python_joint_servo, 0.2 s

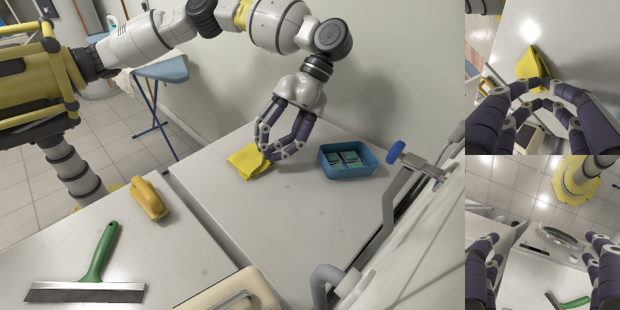R joints 111 33 -80 108 -67 104 140, 568 -163 964, 0 0 -100, -48 88 0, 202, tips 30 -117 235, 29 116 235, -29 116 235, -29 -116 235. L joints -55 131 38 48 -22 93 45, 801 656 911, 3 -58 -82, 55 69 -47, 0, tips 29 10 236, 29 -16 236, -29 -9 235, -29 10 235. Torso joints 401. Camera 1188 292 1396, -62 37 -69, 54 84 -4
right.servo_j([1.942, 0.574, -1.401, 1.878, -1.178, 1.812, 2.452])
right.gripper.move(0.202)
right.move_thumb(0.030, -0.117, 0.235)
right.move_index(0.029, 0.116, 0.235)
right.move_middle(-0.029, 0.116, 0.235)
right.move_ring(-0.029, -0.116, 0.235)
left.servo_j([-0.954, 2.294, 0.655, 0.831, -0.386, 1.622, 0.790])
left.gripper.move(0.000)
left.move_thumb(0.029, 0.010, 0.236)
left.move_index(0.029, -0.016, 0.236)
left.move_middle(-0.029, -0.009, 0.235)
left.move_ring(-0.029, 0.010, 0.235)
torso.move(0.401)

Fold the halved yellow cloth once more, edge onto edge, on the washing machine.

left.servo_j([-0.966, 2.301, 0.656, 0.818, -0.382, 1.620, 0.784])
left.move_thumb(0.029, -0.018, 0.222)
left.move_index(0.029, 0.023, 0.216)
left.move_middle(-0.029, 0.024, 0.216)
left.move_ring(-0.029, -0.024, 0.216)
